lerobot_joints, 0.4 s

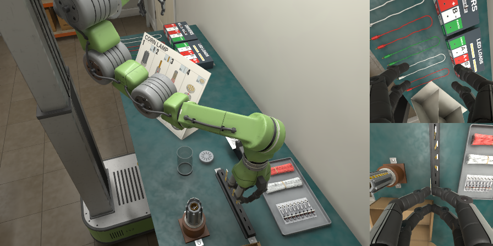R joints 53 9 53 42 132 132 79, 379 -596 958, 0 0 -100, 100 -1 0, 0, tips 18 -7 146, 18 6 146, -18 5 146, -18 -5 146. L joints 44 -28 88 58 116 160 -134, 370 436 1039, 8 -6 -100, 92 -39 9, 80, tips 18 48 147, 18 -48 147, -18 -48 147, -18 48 147. Torso joints 794. Base. Camera 100 -925 1656, 21 66 -72, 95 -31 -1
{"right_j1.pos": 53.4, "right_j2.pos": 8.8, "right_j3.pos": 53.5, "right_j4.pos": 42.4, "right_j5.pos": 132.2, "right_j6.pos": 131.5, "right_j7.pos": 79.2, "right_grip.pos": 0, "right_thumb_x.pos": 18.4, "right_thumb_y.pos": -6.5, "right_thumb_z.pos": 145.6, "right_index_x.pos": 18.4, "right_index_y.pos": 6.0, "right_index_z.pos": 145.6, "right_middle_x.pos": -18.4, "right_middle_y.pos": 5.1, "right_middle_z.pos": 146.1, "right_ring_x.pos": -18.4, "right_ring_y.pos": -5.0, "right_ring_z.pos": 146.1, "left_j1.pos": 43.6, "left_j2.pos": -28.1, "left_j3.pos": 88.1, "left_j4.pos": 57.8, "left_j5.pos": 116.0, "left_j6.pos": 159.9, "left_j7.pos": -134.0, "left_grip.pos": 63, "left_thumb_x.pos": 18.4, "left_thumb_y.pos": 48.3, "left_thumb_z.pos": 147.0, "left_index_x.pos": 18.4, "left_index_y.pos": -47.6, "left_index_z.pos": 146.9, "left_middle_x.pos": -18.4, "left_middle_y.pos": -47.6, "left_middle_z.pos": 146.9, "left_ring_x.pos": -18.4, "left_ring_y.pos": 47.6, "left_ring_z.pos": 146.9, "t1.pos": 794.4, "forward.pos": 0.0, "left.pos": 0.0, "turn_left.pos": 0.0}

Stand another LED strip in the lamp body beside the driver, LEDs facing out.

{"right_j1.pos": 62.5, "right_j2.pos": -6.6, "right_j3.pos": 77.6, "right_j4.pos": 41.7, "right_j5.pos": 119.6, "right_j6.pos": 148.4, "right_j7.pos": 57.4, "right_grip.pos": 0, "right_thumb_x.pos": 18.4, "right_thumb_y.pos": 8.0, "right_thumb_z.pos": 138.0, "right_index_x.pos": 18.4, "right_index_y.pos": -15.4, "right_index_z.pos": 133.2, "right_middle_x.pos": -18.4, "right_middle_y.pos": -18.8, "right_middle_z.pos": 132.9, "right_ring_x.pos": -18.4, "right_ring_y.pos": 18.8, "right_ring_z.pos": 132.9, "left_j1.pos": 43.6, "left_j2.pos": -28.0, "left_j3.pos": 88.1, "left_j4.pos": 57.7, "left_j5.pos": 116.0, "left_j6.pos": 159.9, "left_j7.pos": -134.0, "left_grip.pos": 64, "left_thumb_x.pos": 18.4, "left_thumb_y.pos": 48.5, "left_thumb_z.pos": 147.0, "left_index_x.pos": 18.4, "left_index_y.pos": -48.4, "left_index_z.pos": 146.9, "left_middle_x.pos": -18.4, "left_middle_y.pos": -48.4, "left_middle_z.pos": 146.9, "left_ring_x.pos": -18.4, "left_ring_y.pos": 48.4, "left_ring_z.pos": 146.9, "t1.pos": 794.4, "forward.pos": 0.2, "left.pos": -0.1, "turn_left.pos": 0.0}
